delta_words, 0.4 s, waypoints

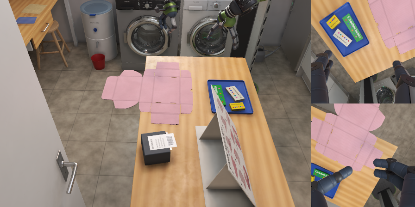R 54 752 1338, -16 98 -14, -47 5 88, 40, tips 0 -29 129, 12 28 130, -12 28 130. L 330 744 1226, -3 100 -4, -81 0 59, 126, tips 0 75 145, 12 -74 147, -12 -74 147. Base. Camera 1025, 0 69 72, 100 0 0

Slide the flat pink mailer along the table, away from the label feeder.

R left 1 close 1t500500500i500500500m500500500 L left 1 B509622393
